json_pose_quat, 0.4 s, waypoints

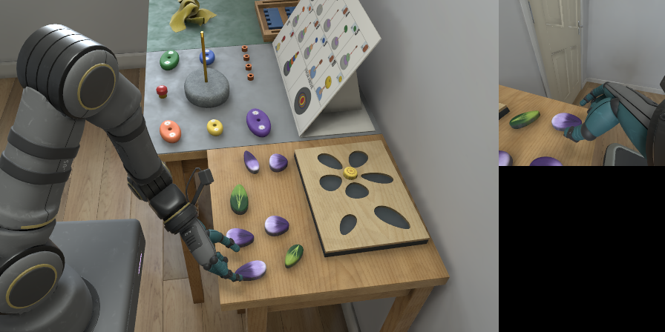R 348 117 45, 70 4 -71, 6 -100 0, 32, tips 12 9 104, 13 70 105, 5 36 62. Base. Camera 355 -326 778, 3 68 -73, 100 -4 0
{"arm": {"position": [0.348, 0.117, 0.045], "rotation": [0.010, -0.925, -0.028, -0.378], "gripper": 0.032, "thumb": [0.012, 0.009, 0.104], "index": [0.013, 0.070, 0.105], "middle": [0.005, 0.036, 0.062]}, "base": [0.000, 0.000, 0.000]}

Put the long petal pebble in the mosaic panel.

{"arm": {"position": [0.371, 0.118, 0.023], "rotation": [0.008, -0.927, -0.024, -0.374], "gripper": 0.029, "thumb": [0.012, 0.012, 0.104], "index": [0.013, 0.067, 0.105]}}
